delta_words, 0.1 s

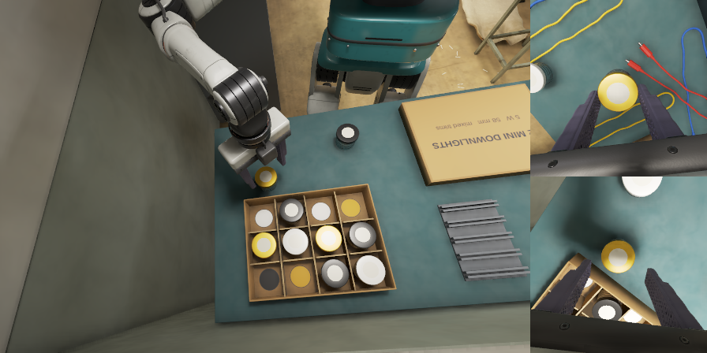R -74 522 225, 0 100 -1, 80 1 61, 80. L 798 494 276, 1 100 0, -28 0 -96, 56. Base. Camera 1425, -13 92 37, 99 14 0

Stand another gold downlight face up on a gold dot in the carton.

R left 32 away 52 tipaway 1 ccw 1 L left 66 down 1 near 12 ccw 6 tipleft 1 close 9 B500500500
